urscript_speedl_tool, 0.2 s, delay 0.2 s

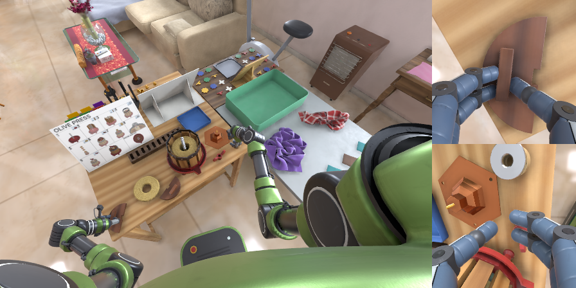R 89 854 537, -18 95 25, 55 31 -78, 13, tips 0 -16 146, 12 14 147, -12 15 147. L -522 960 137, -10 93 34, 99 10 2, 9, tips 0 13 145, 12 -13 147, -12 -13 146. Base. Camera 1757, 0 86 51, 100 0 0

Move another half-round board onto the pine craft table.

speedl(in_tool([-0.105, -0.072, -0.042, 0.01, -0.20, -0.61]), a=5) # right
rq_move(228) # right
set_thumb([0.000, 0.000, 0.000]) # right
set_index([0.000, 0.000, 0.000]) # right
set_middle([0.000, 0.000, 0.000]) # right
speedl(in_tool([0.024, -0.009, -0.069, 0.16, 0.00, 0.06]), a=5) # left
rq_move(222) # left
set_thumb([0.000, 0.008, -0.001]) # left
set_index([0.000, -0.007, -0.001]) # left
set_middle([0.000, -0.007, -0.001]) # left
set_base([0.000, 0.000, 0.00])
